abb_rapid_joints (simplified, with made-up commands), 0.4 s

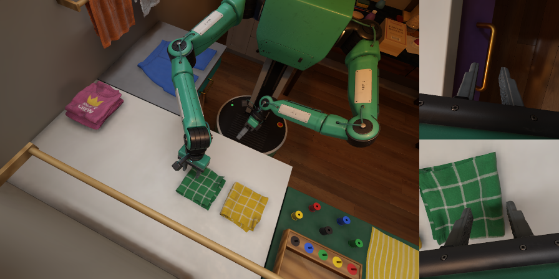R joints 78 20 -82 60 -108 79 45, 787 -154 853, 19 0 -98, -9 -100 -2, 50. L joints 76 18 -118 117 20 -67 28, 473 -40 752, 55 -30 -78, -82 1 -58, 30. Torso joints 599. Base. Camera 1068 -25 1664, -48 -13 -87, -42 91 9
T_ROB_R: MoveAbsJ [78.0,20.5,-82.2,59.9,-108.3,78.7,45.1], v10, fine, tool0;
T_ROB_R: g_MoveTo 49.6;
T_ROB_L: MoveAbsJ [76.1,17.6,-117.7,116.9,20.1,-67.3,28.0], v10, fine, tool0;
T_ROB_L: g_MoveTo 30.5;
Set_torso [598.6];
Set_base [0.0,0.0,0.0];

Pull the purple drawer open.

T_ROB_R: MoveAbsJ [78.1,20.5,-82.2,60.0,-108.3,78.9,45.1], v10, fine, tool0;
T_ROB_L: MoveAbsJ [74.6,15.8,-118.8,111.8,19.0,-64.2,28.3], v80, fine, tool0;
Set_torso [596.9];
Set_base [-0.1,0.0,0.0];
